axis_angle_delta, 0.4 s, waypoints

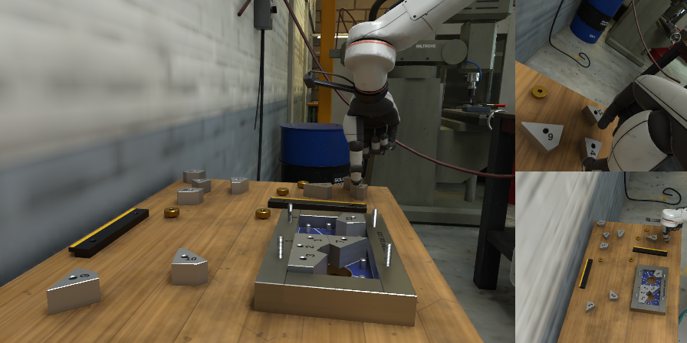R 441 -288 62, 0 -3 -100, -17 -99 3, 33, tips 21 29 177, 22 104 178, 9 62 105, -14 58 93, -30 55 84. Base. Camera 520 618 243, 16 -97 -20, -99 -16 1

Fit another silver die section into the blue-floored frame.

position: -0.2 0.2 -1.8; gripper: 2.2; thumb: 0.0 0.9 -0.1; index: 0.0 -0.8 -0.1; middle: 0.0 0.0 -0.1; ring: 0.0 0.0 0.1; little: 0.0 0.0 0.0
